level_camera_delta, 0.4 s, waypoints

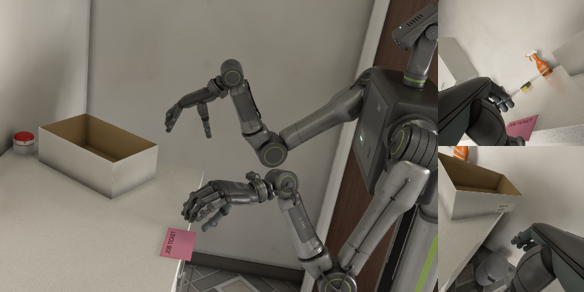R -5 692 1632, 0 100 0, -100 0 9, 114, tips 18 -13 147, 25 124 148, 5 125 149, -15 125 145, -33 123 122. L 47 734 1158, -58 76 -28, 69 65 33, 60, tips 17 -17 148, 25 -95 149, 5 -95 149, -15 -95 145, -33 -97 130. Camera 783, 6 41 91, 99 -14 0

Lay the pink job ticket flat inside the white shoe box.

R500500500500500500500 L496562505501502499501t500500500i500500500m500501500r500500500l500500500
